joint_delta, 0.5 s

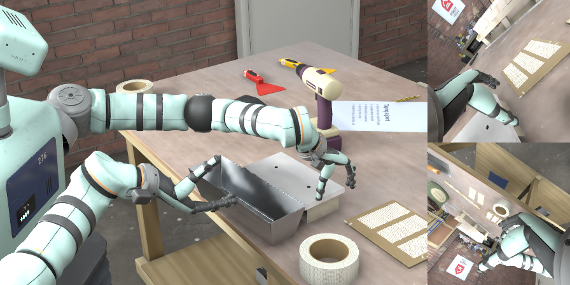R joints 85 67 -54 133 63 -67 -86, 516 -64 289, 84 47 27, 16 28 -95, 81, tips 13 -9 104, 18 87 105, 3 87 105. L joints 79 43 -49 69 77 -117 116, 671 259 90, 0 0 -100, -71 -70 0, 75, tips 13 4 105, 17 -83 106, 3 -83 105. Torso joints 232. Camera 777 -922 823, -27 85 -46, 96 26 -7

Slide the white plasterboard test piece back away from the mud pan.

Rt500500501i500500500m500500500 L464501491514467537500501t500500500i500500500m500500500
